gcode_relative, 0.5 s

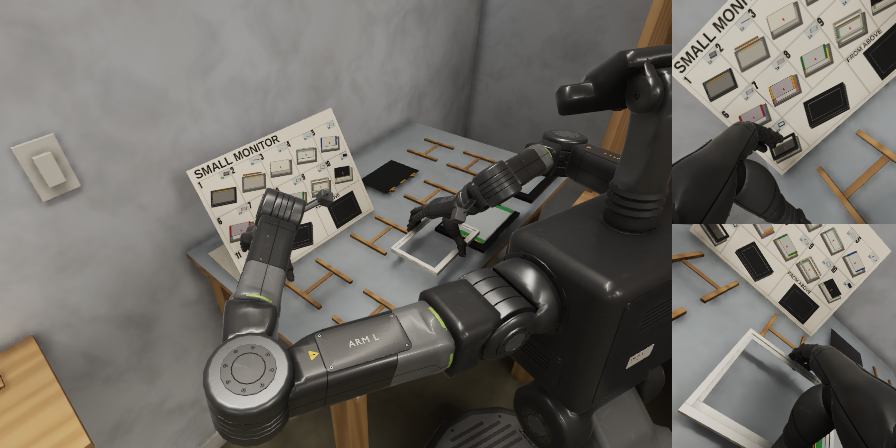R 368 57 54, 2 1 -100, 93 36 2, 96, tips 16 -21 118, 21 115 118, 4 116 119, -12 115 117, -28 109 99. L 438 420 102, 0 0 -100, -99 -17 0, 96, tips 15 12 123, 21 -106 124, 4 -106 125, -13 -107 122, -28 -104 102. Base. Camera -223 548 706, 73 -30 -62, -43 -90 -7

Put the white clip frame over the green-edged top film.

T1 G91 G1 X31.9 Y-112.7 Z6.2 A-0.7 B-2.0 C0.0 S95.9
T1 M100 (thumb) -0.5 -1.0 0.2
T2 G91 G1 X0.0 Y-0.4 Z0.2
